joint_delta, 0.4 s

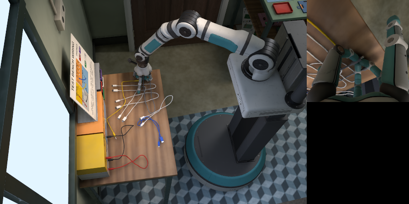R joints 30 77 71 0 32 153, 583 -295 784, 0 0 -100, -100 5 0, 7, tips 0 -11 132, 99 -32 140, 7 10 132, -7 10 132, -104 -34 137. Torso joints 849. Base. Camera 628 781 2360, -5 -49 -87, -99 11 0

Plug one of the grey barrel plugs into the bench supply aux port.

R494440548495516214493t500512490i493502503m493490491r507490491l507502504 B500500500
